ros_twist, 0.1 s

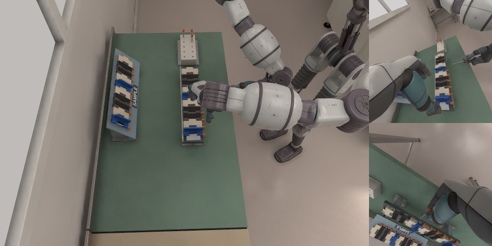R 578 -14 76, 92 -39 -5, -5 2 -100, 0, tips 21 45 152, 24 72 154, 9 56 79. L 801 126 268, 0 0 -100, 3 100 0, 94, tips 21 0 153, 30 -115 155, 6 -115 155. Base. Camera 1166 728 1282, -23 -47 -85, -91 42 1

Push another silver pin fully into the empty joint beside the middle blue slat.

right_twist: {linear: {x: 0.031, y: -0.004, z: 0.000}, angular: {x: 0.00, y: 0.00, z: 0.00}}
right_gripper: {position: 0.000}
right_thumb: {thumb_x: 0.000, thumb_y: 0.000, thumb_z: 0.000}
right_index: {index_x: 0.000, index_y: 0.000, index_z: 0.000}
right_middle: {middle_x: 0.000, middle_y: 0.000, middle_z: 0.000}
left_twist: {linear: {x: 0.000, y: 0.000, z: 0.000}, angular: {x: 0.00, y: 0.00, z: 0.00}}
left_gripper: {position: 0.095}
left_thumb: {thumb_x: 0.000, thumb_y: 0.000, thumb_z: 0.000}
left_index: {index_x: 0.000, index_y: 0.000, index_z: 0.000}
left_middle: {middle_x: 0.000, middle_y: 0.000, middle_z: 0.000}
cmd_vel: {linear: {x: 0.000, y: 0.000}, angular: {z: 0.00}}
